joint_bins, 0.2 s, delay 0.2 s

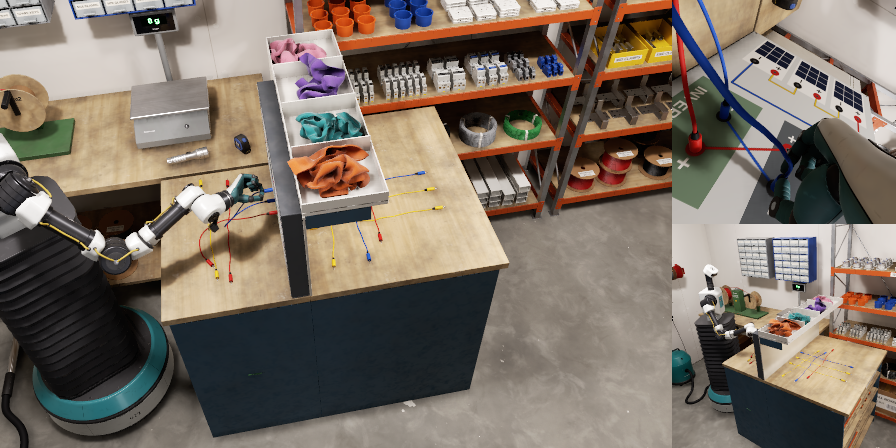R joints 27 28 86 48 -35 -102, 679 -419 207, 86 -46 -21, 47 88 0, 0, tips 17 35 106, 18 56 108, 6 43 74, -10 40 66, -21 39 59. Torso joints 408. Base. Camera -52 -1787 1691, 41 54 -73, 78 -62 -3

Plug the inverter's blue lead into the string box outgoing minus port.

130 128 126 128 128 127 0 129 131 125 128 125 125 128 128 126 128 128 127 128 128 128 128 128 128 128
